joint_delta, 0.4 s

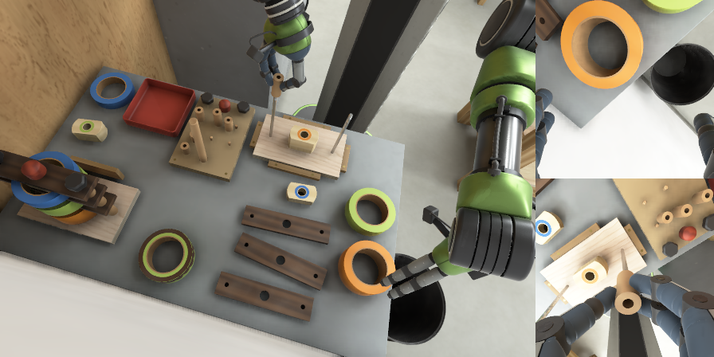R joints -16 -2 115 34 -95 123, 429 -64 1050, -1 -5 -100, -14 -99 5, 9, tips 0 -14 145, 12 13 146, -12 13 146. L joints 13 22 67 -25 -109 -46, 567 368 948, 17 -1 -98, -84 51 -16, 126, tips 0 75 145, 12 -74 147, -12 -74 147. Torso joints 813. Base. Camera 820 149 1521, -38 -20 -91, -58 82 6

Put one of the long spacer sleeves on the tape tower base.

R501496486499514489491t500518492i500484493m500482492 B500500500
